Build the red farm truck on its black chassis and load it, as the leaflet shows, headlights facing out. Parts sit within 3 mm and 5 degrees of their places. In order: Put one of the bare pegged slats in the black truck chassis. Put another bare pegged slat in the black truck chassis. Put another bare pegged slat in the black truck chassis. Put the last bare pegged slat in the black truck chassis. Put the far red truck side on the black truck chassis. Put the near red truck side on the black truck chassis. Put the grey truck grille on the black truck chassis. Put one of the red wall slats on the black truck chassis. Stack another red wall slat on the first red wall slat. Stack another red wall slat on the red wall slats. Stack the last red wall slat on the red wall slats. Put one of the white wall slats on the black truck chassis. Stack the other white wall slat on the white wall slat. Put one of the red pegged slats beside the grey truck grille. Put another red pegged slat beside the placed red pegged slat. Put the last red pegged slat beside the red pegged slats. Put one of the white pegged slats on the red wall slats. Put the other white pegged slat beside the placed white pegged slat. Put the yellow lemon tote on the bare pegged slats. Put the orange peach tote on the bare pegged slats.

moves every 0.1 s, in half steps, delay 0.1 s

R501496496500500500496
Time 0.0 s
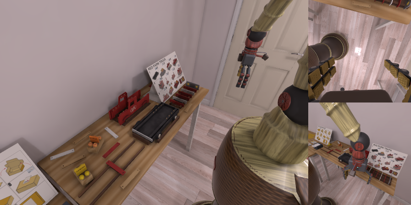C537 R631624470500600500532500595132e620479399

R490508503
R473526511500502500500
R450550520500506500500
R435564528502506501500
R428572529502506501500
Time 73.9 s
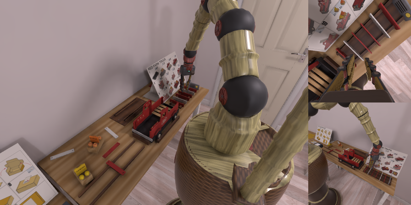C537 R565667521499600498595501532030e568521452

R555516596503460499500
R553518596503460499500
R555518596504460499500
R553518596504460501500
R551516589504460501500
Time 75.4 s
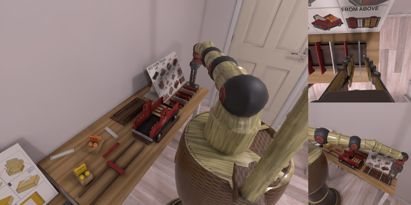C537 R589678567500600500556500583030e580582464

hold
hold
hold
hold
R498494487
R497494484 B500498500
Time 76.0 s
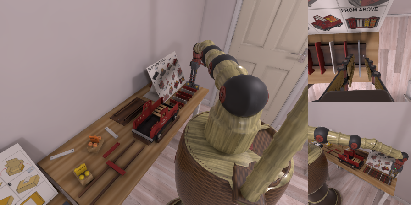C537 R589678567500600500556500583030e580582464

R494494481 B499496500
R493492478 B498494500
R490494475 B498492500
R489492473 B497489500
R487494472 B497487500
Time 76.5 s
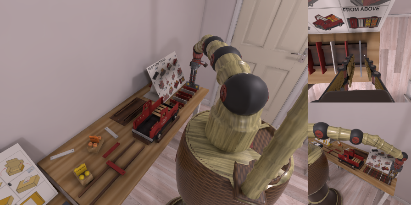C537 R589678566500600500556500583030e581569468

R485496471 B496486500
R483496470 B496485500
R482494468 B496485500
R482492468 B496484500
R482494468 B495484500
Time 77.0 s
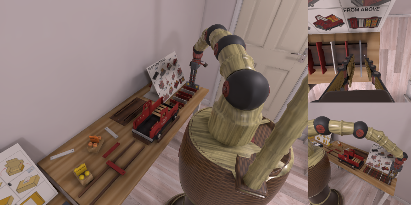C537 R588678565500600500556500583030e583556473

R483494470 B495484500
R485498471 B496485500
R486496474 B497487500
R485496476 B497488500
R488494479 B497490499
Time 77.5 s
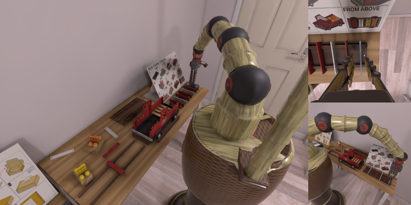C537 R589678565500600500556500583030e585549477

R493494485 B497492500
R498496489 B498495500
R499494491 B499497500
hold
R499496496
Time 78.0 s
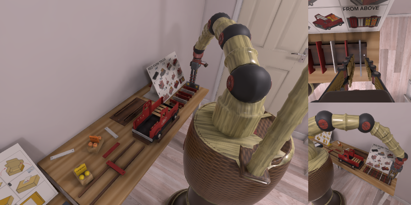C537 R589677565500600500556500583030e586547479

hold
hold
hold
R501506498
R500516500
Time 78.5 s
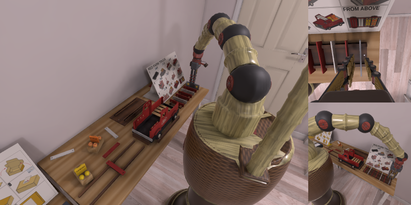C537 R589678566500600500556500583030e586547479

R500522500
R499518502
R500510500
hold
hold
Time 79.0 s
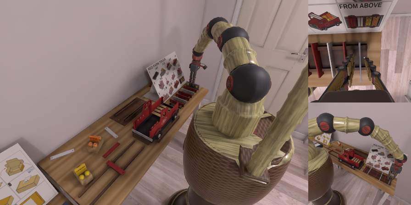C537 R589683566500600500556500583030e586552480

hold
hold
hold
R501496496500500500470
hold
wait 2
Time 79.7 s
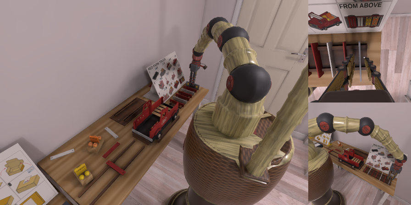C537 R589683566500600500556500583029e586552480

hold
hold
hold
hold
hold
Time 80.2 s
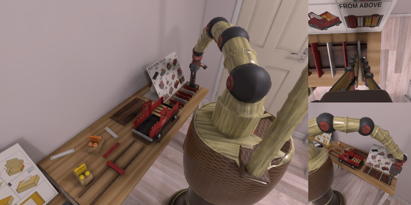C537 R589683566500600500556500583004e586552480

hold
R499492496
R499474496
R496452492
R479442469
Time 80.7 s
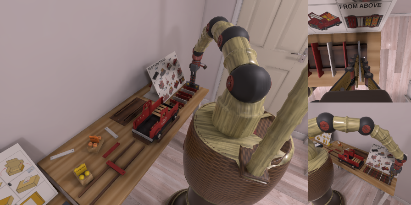C537 R589680566500600500556500583004e586548479

R462448440
R445456416499500502500
R437460409499500502500
R434464406499500502500
R435466404
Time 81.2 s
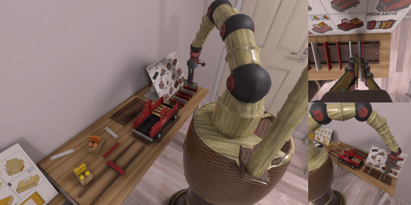C537 R577669549500600501556499583004e578525470

R435466404
R435464404
R435464404499500502500
R435464404499500504500
R435464402
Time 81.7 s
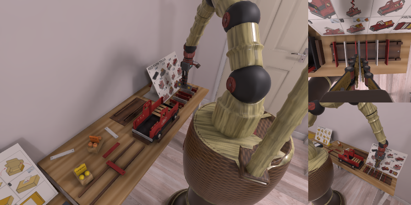C537 R560661525499600502556499583004e569508457

R435464404
R434464406499500502500
R435466404
R435464404499500502500
R435464404
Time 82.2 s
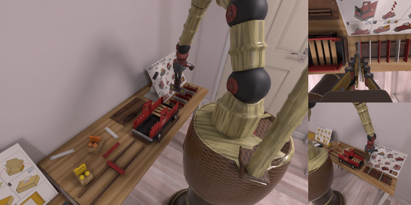C537 R543653502498600503556499583004e560494443

R435464404499500504500
R434466406
R434464406
R433464403499498502500
R433464403
